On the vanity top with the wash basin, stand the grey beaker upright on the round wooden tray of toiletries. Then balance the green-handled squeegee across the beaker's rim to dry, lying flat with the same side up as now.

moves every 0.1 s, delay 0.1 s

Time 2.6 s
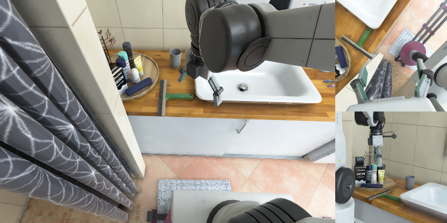C555 R527597338508599507572499431126e559487223

hold
R500500500501507500500
R500500500501517501500
R500500500503532502500
R500500500504547504500
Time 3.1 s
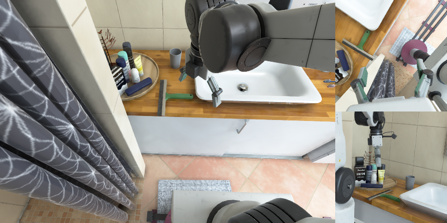C555 R527597338508599507560501420126e559487223

R500500500505557504500
R500500500505562505500
R500500500505563505500
R500500500505563505500
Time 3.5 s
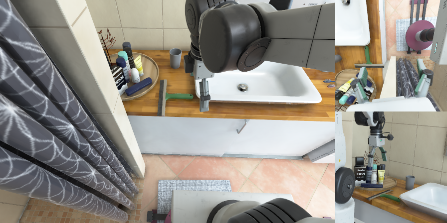C555 R527597338508599507503507400126e559487223

R500500500505563505500
R500500500505564505500
R500500500505564504500
R500500500505564504500
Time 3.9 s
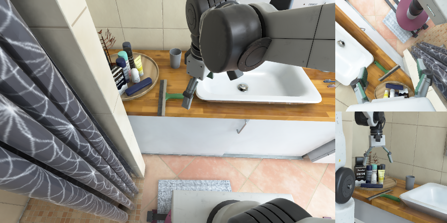C555 R527597338508599507427511433126e559487223

R500500500505563504500
R500500500505563505500
R500500500505563505500
R500500500505564505500
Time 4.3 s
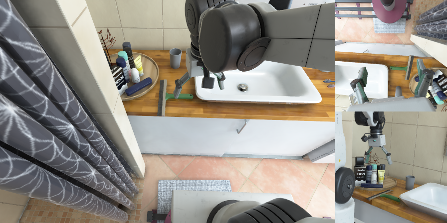C555 R527597338508599507400508502126e559487223

R500500500505564505500
R500500500506564504500
R500500500506563504500
R500500500505563504500
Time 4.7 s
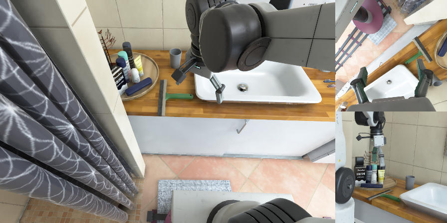C555 R527597338508599507423502563126e559487223

R500500500505560505500
R500500500505555504500
R499502506504542505500
R499505516503527506500
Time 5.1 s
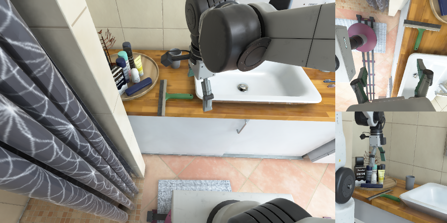C555 R527597338508599507487494599126e559487224

R498511530504517510500
R498515543505513512496
R497518551507513515500
R497519556507514516496
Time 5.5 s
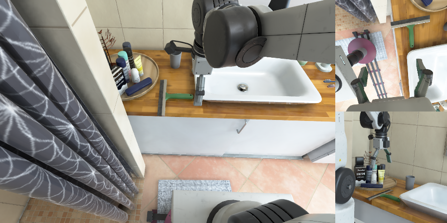C555 R526600349499599511505489599122e556486230

R497519557508514516500
R497519557508514516500
R497519558508514516500
R497519558507514516496
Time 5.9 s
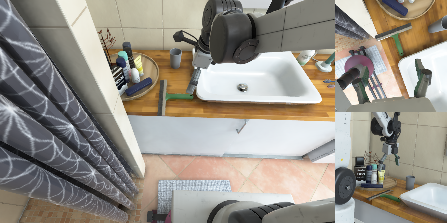C555 R524607368482596521524484596120e552485247

R498519558507514516500
R498519557508514516500
R498519557508515516500
R497519557508515516497
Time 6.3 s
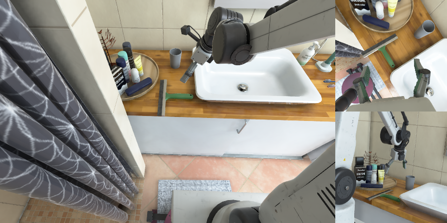C555 R523615390468588534545483587116e551489270

R497519557507514516500
R498519557507514516500
R499519557507514516500
R498519557508515516497
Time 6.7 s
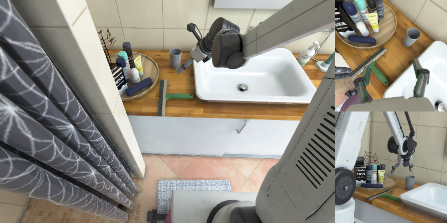C555 R522621410458578547563487577113e551495288

R498519557508515516500
R498518557508515516500
R499518555507514516500
R498517553507513515500
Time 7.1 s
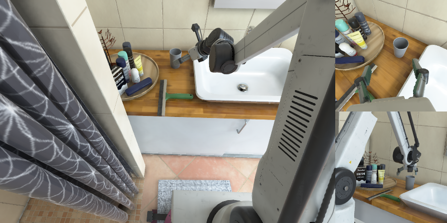C555 R521628430454565561577495564110e552505305

R499514543505510511500
R499511532503505506497
R499507519
R500503511
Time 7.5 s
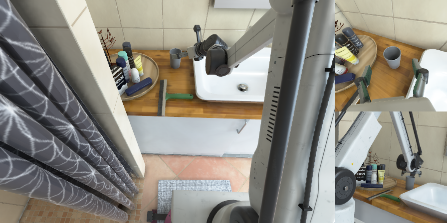C555 R521632442453557567582500557107e552513315

R500501505
hold
hold
R497509506500501500497
R494519513
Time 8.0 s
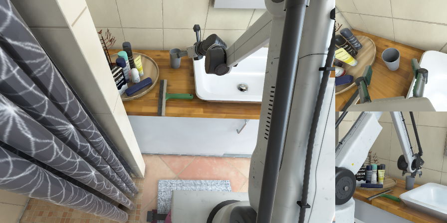C555 R521632444453557567582500557107e551514316

R489529521500501500493
R486534526500500500493
R483532528
R482529528
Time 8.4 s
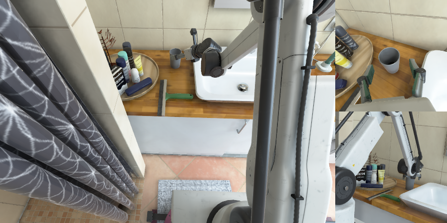C555 R517642451454557568582500557097e549523326

R484522524
R488516518
R493510511
R496505506
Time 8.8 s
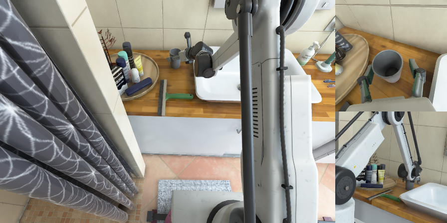C555 R512649459453557567582500557097e547531331

R498502503
hold
hold
hold
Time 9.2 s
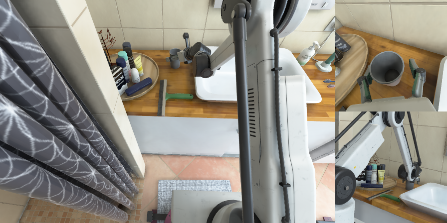C555 R511650460454557568582500557097e546532332

R500499500500500500460
R500500500500500500460
R500500500500500500460
R500500500500500500466
hold
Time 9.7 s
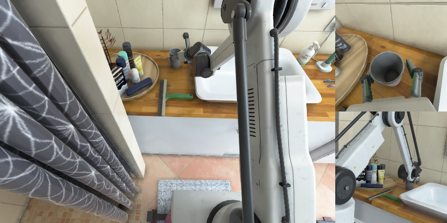C555 R511650460454557568582500557078e546532332

hold
R500498499
R497491498
R494482496
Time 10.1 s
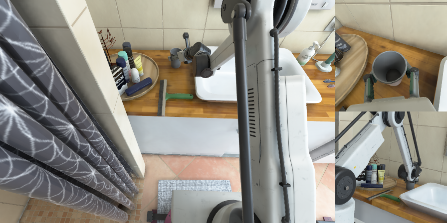C555 R511650460454557568582500557063e546531331

R486474493500498500500
R478472488500495500500
R466479481500489500500
R455487476500484501500
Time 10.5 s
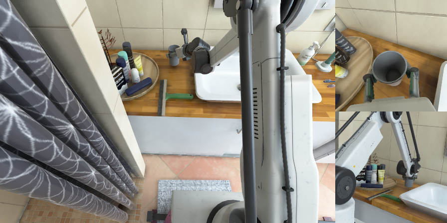C555 R506642457451558566580500559063e544525326

R448496472500481501500
R446501471500480501500
R450502472500480500500
R455502476500482500500
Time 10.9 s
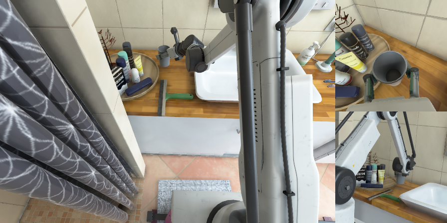C555 R491640449440557556568500573063e541524325

R467502482500486500500
R478502488500491500500
R488501493500495500500
R494500496
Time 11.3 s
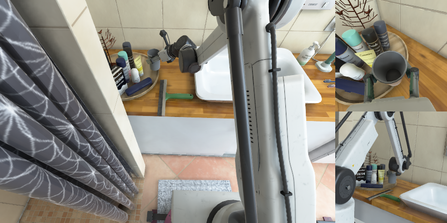C555 R478641441431557544554500584063e537525325

hold
hold
hold
R493504497
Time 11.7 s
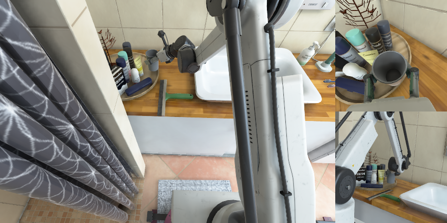C555 R477641440430557543552500585063e537525325

R487508494
R484514493
R487517494
R494516497499499500500
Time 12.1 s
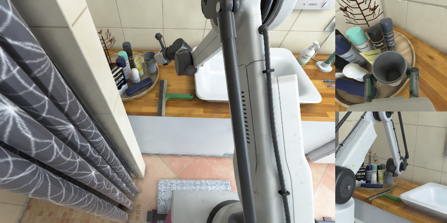C555 R473644439430557543553500585063e535526326

R499513499
R501508500
R502505500500500500500
R501503500
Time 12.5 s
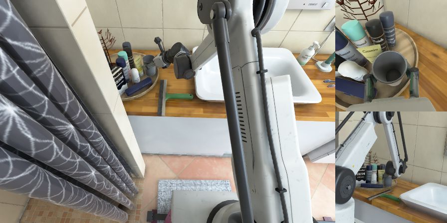C555 R472648438430558542552500586063e534529328

hold
hold
R500501500500500500520
hold
hold
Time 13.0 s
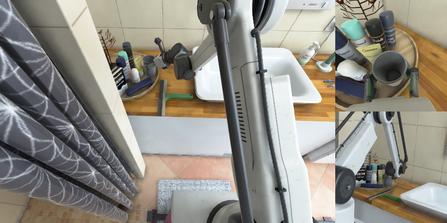C555 R472648438430557543552500585068e534529328

hold
hold
hold
R503496498
R509490494
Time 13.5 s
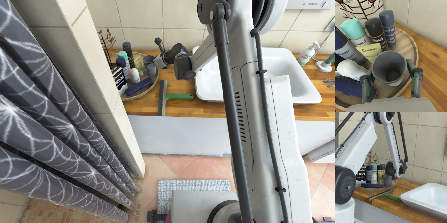C555 R472648438430557543552500585084e534529328

R517481489
R525473484
R532472477499497499496
R536478469498493497500
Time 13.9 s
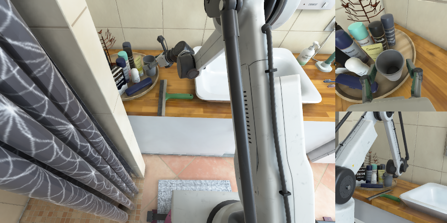C555 R477643435430557543552500585084e537524324

R539488462496489494492
R540499456495485491500
R541505453495483489495
R542509451495482489500
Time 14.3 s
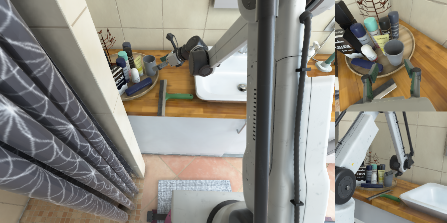C555 R490638423430563533543500590076e544515317

R542510451496481488495
R542510451496481488500
R540509453497481488496
R538508456497483489500
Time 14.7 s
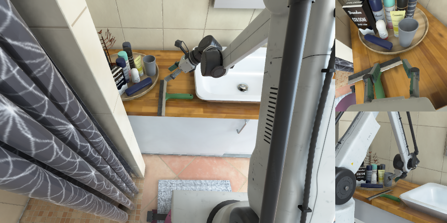C555 R504641407434573516523499597066e550511313

R531507464498486490500
R523505474499490493500
R514504484499493495500
R507503491
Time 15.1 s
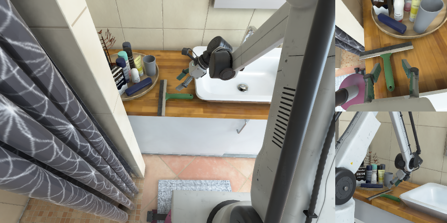C555 R516643393441581503505499600063e553507308

R503502496
hold
R501500500
hold
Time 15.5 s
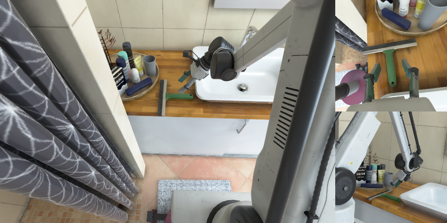C555 R518644391442582501503500600063e553507308

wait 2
R496508498500499500497
R492516496
R488525495500499500495
R486529495500500499495
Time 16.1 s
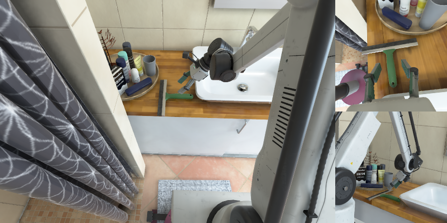C555 R517646391442582501502500600060e553508309

R486530496
R487528498
R490522500
R493516500
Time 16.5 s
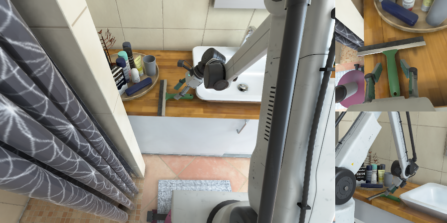C555 R512656390443582501502500600055e550513316

R495510500
R498506500
R499503500
hold
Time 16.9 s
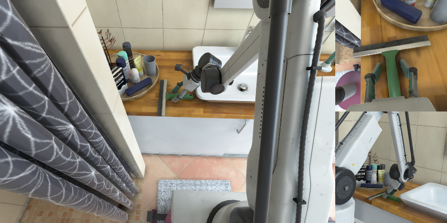C555 R510660390443582501502500600055e549517319

hold
hold
R500500500500500500461
hold
hold
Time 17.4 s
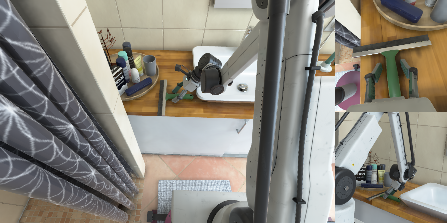C555 R510661390443582501502500600054e549517319

hold
hold
hold
R499494500
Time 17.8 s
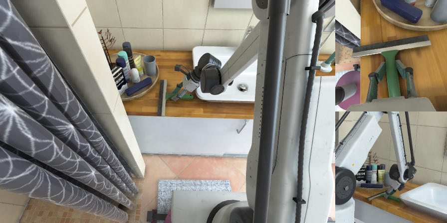C555 R510661390443582501502500600029e549517319

R497484501500500501500
R494471502
R492460504500502502500
R491456509501506505500
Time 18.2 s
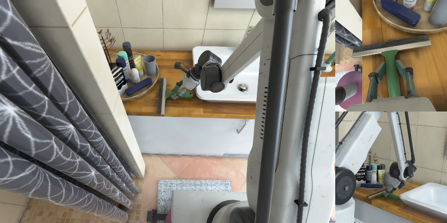C555 R509654390443582501502500600028e549512314

R490456514501511508500
R491461519502515511500
R493468521502517513500
R494473522503518514500
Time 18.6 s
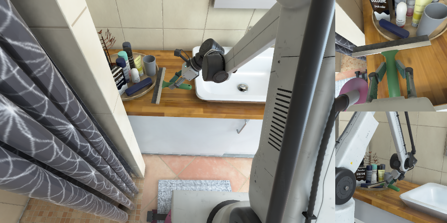C555 R505640395436577509515500599028e550506307

R495477522504518514500
R495478521505518514500
R495479521506518514500
R495479520507517514500
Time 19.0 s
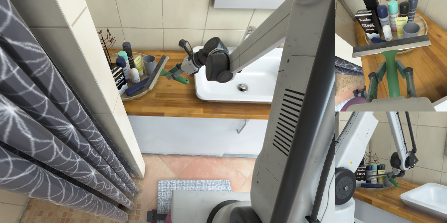C555 R504633401429566525533500594028e551505305

R495480520508517514500
R495481519508517514500
R496482518509516514500
R496484516510516514500
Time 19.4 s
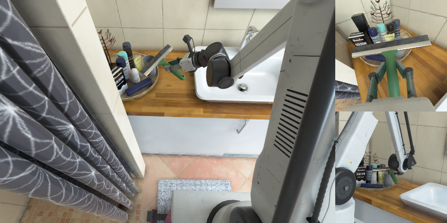C555 R502626409427551544552500586028e551505304

R496485516511516514500
R496486515511516513500
R496487515511516512500
R495488513512516511500
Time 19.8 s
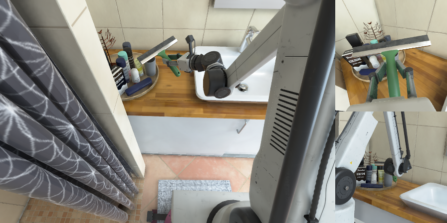C555 R501621414430533563567500574028e549506307

R495489513513516511500
R495491513513517510500
R496492512512518509500
R495493511511519507500
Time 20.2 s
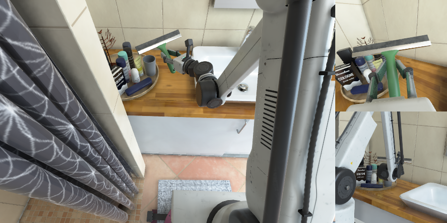C555 R499617419440514579580500560028e544510311

R495494511509520505500
R494497511506521503500
R493500510503522501500
R493501508500522500500
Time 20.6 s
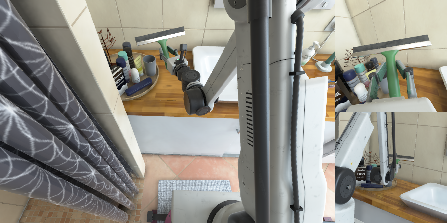C555 R497614423463501593593500537028e532515315

R494502506495520499500
R495503504491517498500
R495504503486514498500
R495505503483512498500
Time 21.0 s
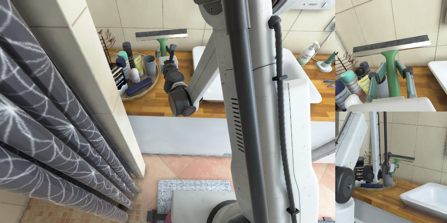C555 R495615425483505598599501517028e526514311

R496504502480511498500
R496504502479510499500
R496504502479510500500
R496504502479510501500
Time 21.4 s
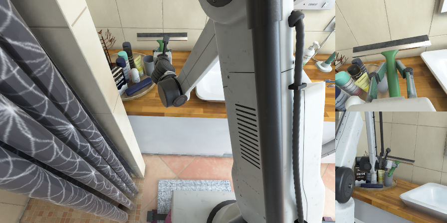C555 R494617427498529596600501501028e525506301

R497504501480510501500
R496503501480510501500
R496503501480510502500
R496503501480511503500
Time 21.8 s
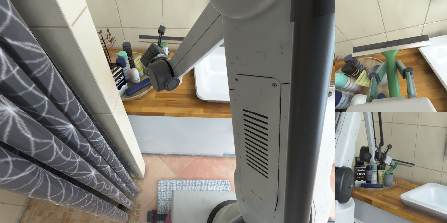C555 R492619427509552585599500489028e525503296

R496503501480511504500
R496503502481511504500
R495503502482512505500
R495503502484512505500
